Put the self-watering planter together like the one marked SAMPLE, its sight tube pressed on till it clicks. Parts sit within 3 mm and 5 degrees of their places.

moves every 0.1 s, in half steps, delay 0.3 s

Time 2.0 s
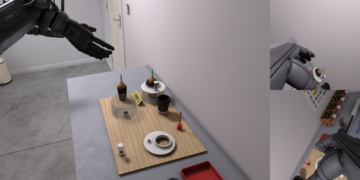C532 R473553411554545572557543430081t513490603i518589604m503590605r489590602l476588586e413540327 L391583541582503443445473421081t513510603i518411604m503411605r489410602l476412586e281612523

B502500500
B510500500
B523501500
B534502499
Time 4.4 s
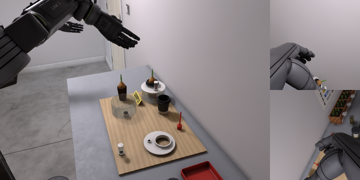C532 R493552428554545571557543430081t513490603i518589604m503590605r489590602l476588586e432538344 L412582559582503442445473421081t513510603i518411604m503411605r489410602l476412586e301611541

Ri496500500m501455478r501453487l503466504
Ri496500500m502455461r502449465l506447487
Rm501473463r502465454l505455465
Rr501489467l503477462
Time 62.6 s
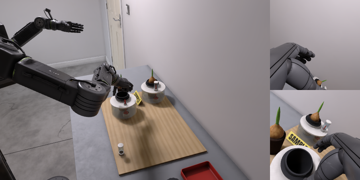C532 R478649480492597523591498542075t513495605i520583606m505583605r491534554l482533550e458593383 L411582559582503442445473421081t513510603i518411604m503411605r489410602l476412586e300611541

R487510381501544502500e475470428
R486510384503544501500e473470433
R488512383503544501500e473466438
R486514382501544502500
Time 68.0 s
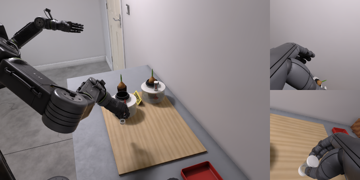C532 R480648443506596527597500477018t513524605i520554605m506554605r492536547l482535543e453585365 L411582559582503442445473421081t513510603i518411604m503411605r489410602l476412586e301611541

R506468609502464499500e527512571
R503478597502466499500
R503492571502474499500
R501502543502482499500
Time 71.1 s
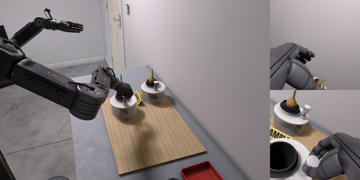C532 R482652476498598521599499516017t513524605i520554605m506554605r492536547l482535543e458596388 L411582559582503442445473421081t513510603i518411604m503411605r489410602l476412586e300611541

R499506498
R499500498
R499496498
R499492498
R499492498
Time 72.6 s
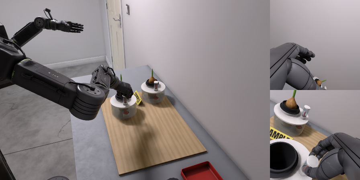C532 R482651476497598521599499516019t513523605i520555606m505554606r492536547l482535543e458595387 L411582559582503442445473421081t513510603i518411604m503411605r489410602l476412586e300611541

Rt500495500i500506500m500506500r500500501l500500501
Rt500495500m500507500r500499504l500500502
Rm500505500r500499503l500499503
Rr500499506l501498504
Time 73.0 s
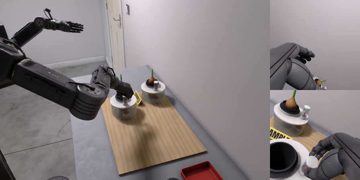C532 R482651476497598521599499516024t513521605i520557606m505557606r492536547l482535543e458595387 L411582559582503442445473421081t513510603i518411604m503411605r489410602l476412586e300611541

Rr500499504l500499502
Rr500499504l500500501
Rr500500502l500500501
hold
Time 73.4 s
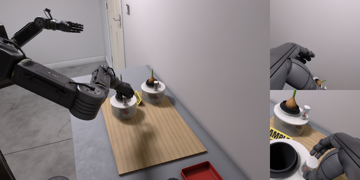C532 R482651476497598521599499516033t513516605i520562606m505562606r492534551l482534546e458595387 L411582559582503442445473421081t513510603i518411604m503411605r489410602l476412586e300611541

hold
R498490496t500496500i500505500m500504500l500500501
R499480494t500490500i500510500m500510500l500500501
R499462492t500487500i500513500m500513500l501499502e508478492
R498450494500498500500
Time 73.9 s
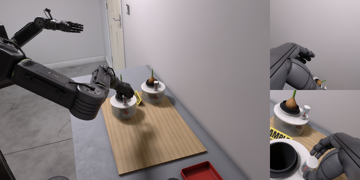C532 R482651476497598521599499516034t513516605i520562606m505562606r492534555l482533548e458595387 L411582559582503442445473421081t513510603i518411604m503411605r489410602l476412586e300611541

R495452518503494501500m500505499
R493462544505490502500
R489478575511484504500
R487492591513476505500
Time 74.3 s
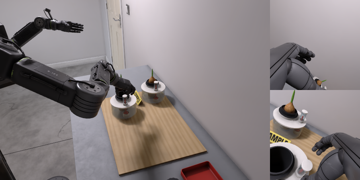C532 R482644475497598521599499517058t512504605i520575606m506575606r492534555l482532550e459592386 L411582559582503442445473421081t513510603i518411604m503411605r489410602l476412586e300611541

R484502599516470506500
R485506596518468507500e501512556
R487506586520470506500e500508550
R488506573519472505500
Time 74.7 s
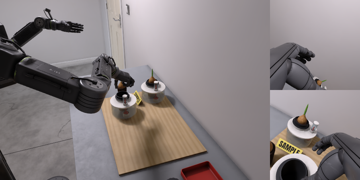C532 R480641489492596526596501527060t512503605i520575606m506576605r492534555l482532550e460593393 L411582559582503442445473421081t513510603i518411604m503411605r489410602l476412586e300611541

R492506552515478504500
R495504533510484502500
R496502515507492501500
R498500505
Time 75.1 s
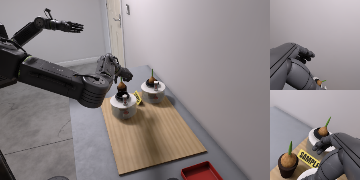C532 R478642504483593533590501544060t512503605i520575606m506576605r492534555l482532550e460595402 L411582559582503442445473421081t513510603i518411604m503411605r489410602l476412586e300610541

hold
R499498498
hold
Rt500501500i500498500m500497501
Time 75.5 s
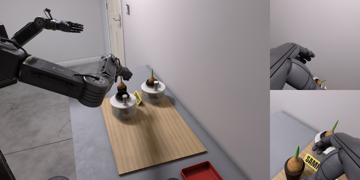C532 R477643507480591536587500549060t512503605i520575606m506576605r492534555l482532550e460596404 L411582559582503442445473421081t513510603i518411604m503411605r489410602l476412586e300610541

R498504505t500503500i500496500m500495501
R500510515m500495500
R499520529t500503500i500497500
R499530538t500503500
R496536537t500500499i500501500
R495538528t500504500i500498500m500497500
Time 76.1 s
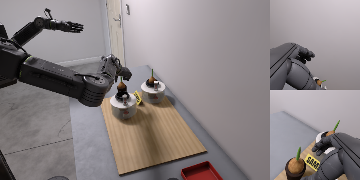C532 R477644509480591536587500549054t513505605i520572606m506571606r492534555l482532550e460596405 L411582559582503442445473421081t513510603i518411604m503411605r489410602l476412586e300610541

R492540521t500500499i500499500m500501500
R489540516t500506500i500497500m500498500
R490536511t500501500i500500499m500502500
R492528508500500500500t500500501i500501500
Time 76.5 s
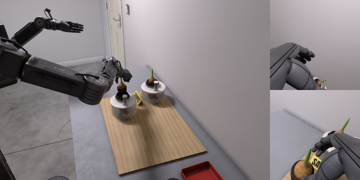C532 R477650516480591536587500549050t513507604i520571606m505569605r492534555l482532550e458599412 L411582559582503442445473421081t513510603i518411604m503411605r489410602l476412586e300610541

R495518504t500498500
hold
hold
hold
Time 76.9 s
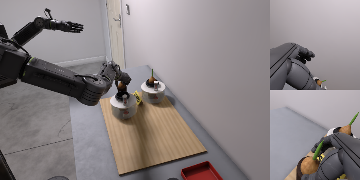C532 R475657518480591536587500549049t513509605i520570605m506570605r492534555l482532550e455602416 L411582559582503442445473421081t513510603i518411604m503411605r489410602l476412586e300610541

Rt500503500i500498500m500497500
Rt500509500i500492500m500492500
Rt500512500i500488500m500488500
Rt500512500i500488500m500488500
Rt500502500i500498500m500499500
Rt501509498i499498499m500496498r500500499l500501499
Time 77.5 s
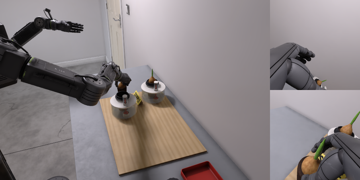C532 R475657518480591536587500549045t513511604i520569606m506568605r492534555l482532550e455603417 L411582559582503442445473421081t513510603i518411604m503411605r489410602l476412586e300610541

Rt501518495i499495498m499492496r500500497l500500498
Rt501521494i499492498m499490496
Rt501522494i499490498m499487496l501500498
Rt501520494m500486496r500500498l501500498
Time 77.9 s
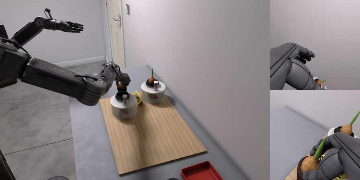C532 R475657518480591536587500549033t513516605i520560606m506563606r492534555l482533550e455603417 L411582559582503442445473421081t513510603i518411604m503411605r489410602l476412586e300610541

Rt501517496i499492498m500488497r500500498
Rt500514497i500495499m500490498r500500498l500500498
R499496498r500500498l500500498
R499488498r500500498
R499476498t500515496i499495499r500500498l500501498
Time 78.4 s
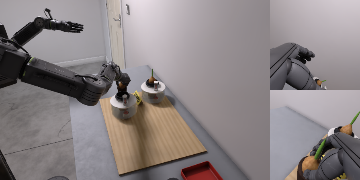C532 R475657518480591536587500549029t513518604i520559605m505562605r492534551l483533546e455603417 L411582559582503442445473421081t513510603i518411604m503411605r489410602l476412586e300610541

R498450496e515476495
R498426496e522466495
R498402496t501516496r499501499l500501499e526456491
R499388492500498500500t501518495i499493498m500489496e526452489
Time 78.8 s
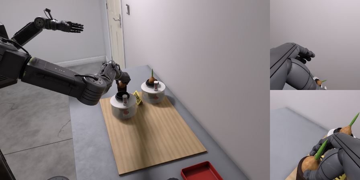C532 R475654518480591536587500549030t512518604i520559605m505562606r492534549l482534544e456601416 L411582559582503442445473421081t513510603i518411604m503411605r489410602l476412586e300611541

R502388469500492500500t501520494i499492498m500487496e527450466
R504398444500484500500t502521494r500501499l500501499e527448442
R507418416500474500500
R509436400500466500500r500501499
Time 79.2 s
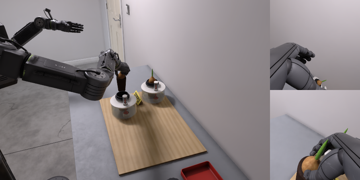C532 R475636517480591536587500550029t512519604i520558605m505562605r491535548l482534543e460593413 L411582559582503442445473421081t513510603i518411604m503411605r489410602l476412586e300611541

R510454398501460502500
R508466407501460502500
R506478430501468502500
R503486453500478500500
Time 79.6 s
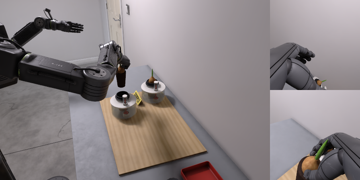C532 R477624501474591531576499565029t512519604i520558605m505562606r492536547l482535542e464585396 L411582559582503442445473421081t513510603i518411604m503411605r489410602l476412586e300611541

R500492476
R500496489
hold
hold
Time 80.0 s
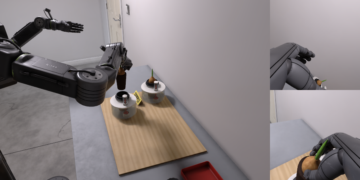C532 R477621492469591528566499575029t512519604i520558605m505562606r492536547l482535542e463582388 L411582559582503442445473421081t513510603i518411604m503411605r489410602l476412586e300611541

hold
R497508497499500498500
R495522498498500494500
R495546498498500494500
R495566498498500494500
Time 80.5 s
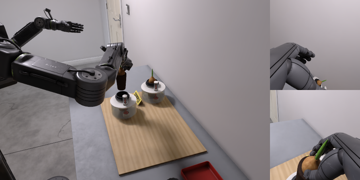C532 R478621491469591527565500576029t512519604i520558605m505562606r492536547l482535542e463582387 L411582559582503442445473421081t513510603i518411604m503411605r489410602l476412586e300611541

R495580498
R497586497e491532510
R497586497499500498500e492530512
R498584496e491530515
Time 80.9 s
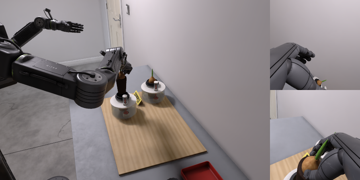C532 R477630491472592526565499576029t512519604i520558605m505562606r492536547l482535542e462586387 L411582559582503442445473421081t513510603i518411604m503411605r489410602l476412586e300611541

R497574497e492526512
R497558499e492524512
R498542496
R499528498
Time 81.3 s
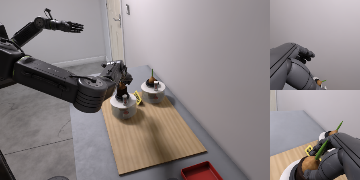C532 R477644491472593525565499576029t512519604i520558605m505562606r492536547l482535542e461590389 L411582559582503442445473421081t513510603i518411604m503411605r489410602l476412586e300611541

hold
Rt501521494m500486495r500501500
hold
hold
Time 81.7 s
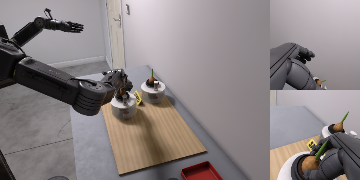C532 R477653491472593525565499576029t512519604i520558605m505562606r492536547l482535542e459594391 L411582559582503442445473421081t513510603i518411604m503411605r489410602l476412586e300611541

R499500498t500511498i500496499m500493498
Rt500501500i499500500m499500500r500499500
Rt500499500i500501500m500501500
Rt500499500i500502500m500502500
Rt500498500i500502500m500502500
Ri500503500m500502500
Rt500498500m500502500
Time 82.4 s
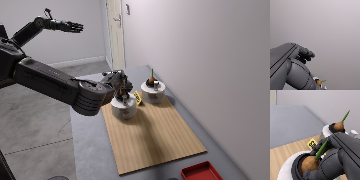C532 R477654491473593525565499576034t513516605i520560605m505564606r492535547l482535542e459594391 L411582559582503442445473421081t513510603i518411604m503411605r489410602l476412586e300611541

Ri500501500m500501500
R498492496m500499500
R502482495i500501500r500499503l500498502
R509464490l500498504
R514442483r500499506
R519426479i500501500l501499505
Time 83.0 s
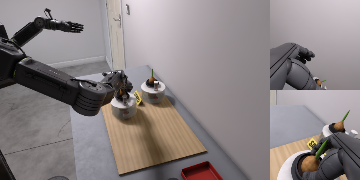C532 R477653491473593525565499576037t513514605i520562605m505565606r492535547l482535542e460594390 L411582559582503442445473421081t513510603i518411604m503411605r489410602l476412586e300611541

R522418475
R521412469500502500500r500500502
R520408461500508500500r500500502
R518414446500516500500l500500501
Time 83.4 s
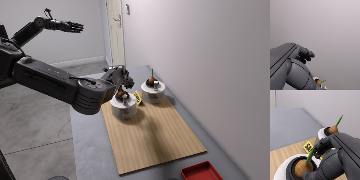C532 R480643488473593525565498576037t513514605i520564605m505564606r492534553l482533547e461588386 L411582559582503442445473421081t513510603i518411604m503411605r489410602l476412586e300611541

R521426432500522500500
R519444433501522502500r500500501l500500501
R514460446501518502500
R507476466500512500500
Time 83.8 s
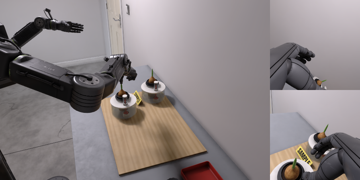C532 R484628481475593527570498571037t513514605i520564605m505564606r492534555l482533549e460581377 L411582559582503442445473421081t513510603i518411604m503411605r489410602l476412586e300611541

hold
hold
hold
hold
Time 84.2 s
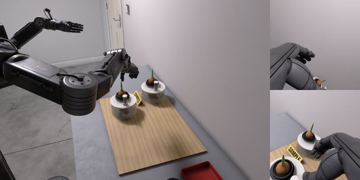C532 R487622473477593530577498564037t513514605i520564605m505564606r492534555l482533550e459578371 L411582559582503442445473421081t513510603i518411604m503411605r489410602l476412586e300611541

hold
hold
hold
hold
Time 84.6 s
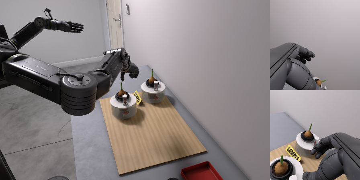C532 R487621472478593530577498563037t513514605i520564605m505564606r492534555l482533550e459577371 L411582559582503442445473421081t513510603i518411604m503411605r489410602l476412586e300611541

hold
hold
hold
hold
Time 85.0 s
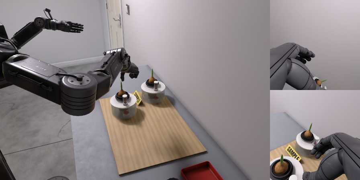C532 R487621472478593530577498564037t513514605i520564605m505564606r492534555l482533550e459577371 L411582559582503442445473421081t513510603i518411604m503411605r489410602l476412586e300611541

hold
hold
hold
hold
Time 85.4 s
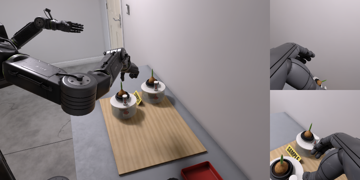C532 R487621472478593530577498564037t513514605i520564605m505564606r492534555l482533550e459577371 L411582559582503442445473421081t513510603i518411604m503411605r489410602l476412586e300611541

done
